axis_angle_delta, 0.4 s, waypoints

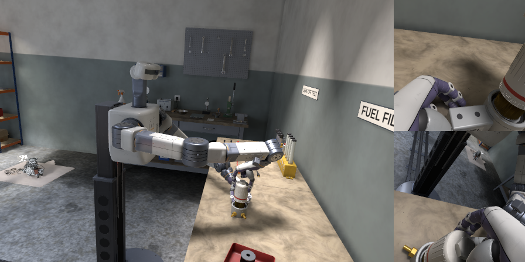R 594 -160 1019, 0 1 -100, -87 50 0, 50, tips 14 13 125, 24 79 125, 6 78 125, -10 43 56, -22 42 51. L 596 -81 900, 0 -76 -64, -100 0 0, 42, tips 15 -18 124, 24 -75 126, 6 -75 125, -10 -40 66, -22 -39 60. Base. Camera 515 -1205 1531, -13 96 -26, 99 15 7

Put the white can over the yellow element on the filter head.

right position: 0.0 0.0 -2.0; rotation: -0.01 0.00 1.00 35.1; gripper: 3.6; thumb: 0.4 3.6 -0.9; index: -0.2 -1.8 -0.3; middle: 0.0 -1.7 -0.4; ring: 0.0 -0.1 0.0; little: 0.1 0.0 0.0
left position: 0.0 0.0 0.0; gripper: 4.1; thumb: 0.0 0.1 0.0; index: 0.0 -0.1 0.0; middle: 0.0 -0.1 0.0; ring: 0.0 0.0 0.0; little: 0.0 0.0 0.0
